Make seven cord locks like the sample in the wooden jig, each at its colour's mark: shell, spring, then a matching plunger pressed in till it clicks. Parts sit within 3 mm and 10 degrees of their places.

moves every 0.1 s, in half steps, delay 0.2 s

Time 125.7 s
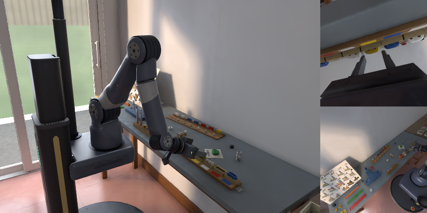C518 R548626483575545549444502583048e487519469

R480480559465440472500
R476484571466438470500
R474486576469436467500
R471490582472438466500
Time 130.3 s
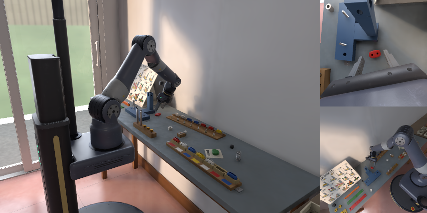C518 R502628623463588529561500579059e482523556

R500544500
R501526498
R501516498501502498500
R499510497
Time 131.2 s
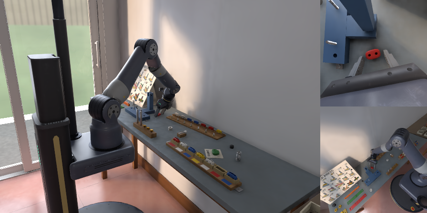C518 R501638623464588530563500577059e485527559

hold
hold
hold
hold
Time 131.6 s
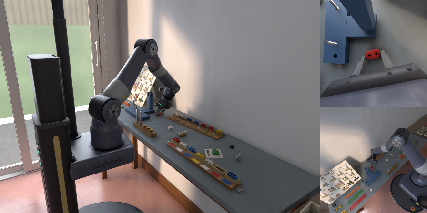C518 R501638623464588530563500577042e485527559

hold
R501482498
R502464496499506502500
R507450481495530511500
R511446463492558521500
R521452444489570526500
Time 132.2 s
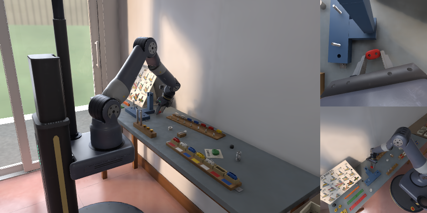C518 R502633623464588531567501575042e484525558

R526462428489572528500
R531470419490572529500
R533472411492570530500
R533476405491568531500
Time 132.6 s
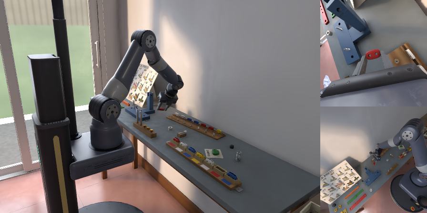C518 R507624610466584543593522530042e482517546

R536480400493570532500
R539484399493568532500
R540484397495568533500
R540486392497570534500
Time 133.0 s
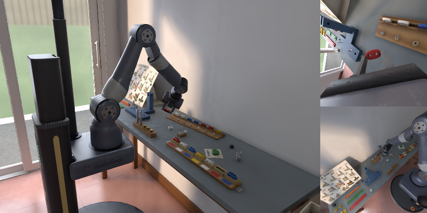C518 R514619589473579555587545479042e482510531

R540488392499568533500
R541490389500568536500
R541492389502566537500
R544494388505566536500
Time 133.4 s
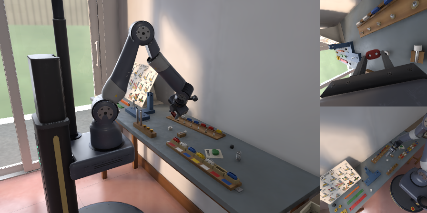C518 R523616565484574566551563441042e482507517

R542496387505566536500
R541496389506566537500
R543496390510566538500
R544498388513566537500
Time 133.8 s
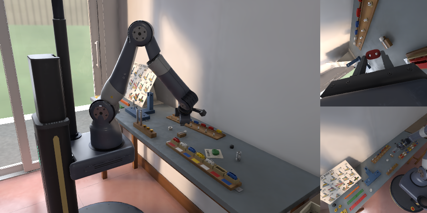C518 R533615541500569573498573431042e483507504

R544500388514564536500
R543500390516564535500
R544502388520566537500
R542504392523564536500
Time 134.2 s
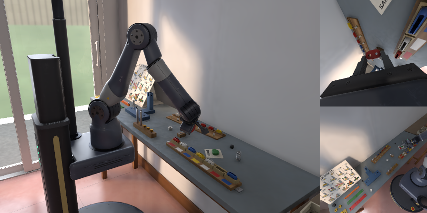C518 R542614516518563575447571453042e485509491

R542504392523564534500
R541504395526564533500
R539506399529564532500
R537510402531564531500
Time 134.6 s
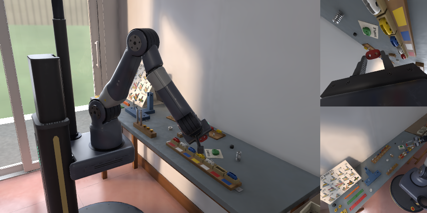C518 R551615492539557572417556499042e486514479

R534512408532562529500
R533514414535562528500
R531516424537562525500
R522520442536558522500
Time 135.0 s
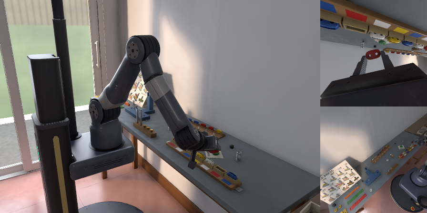C518 R559617470558552563419530551042e487519468

R514522462531550518500
R506526483520530510500
R500528496507512504500
R500518500
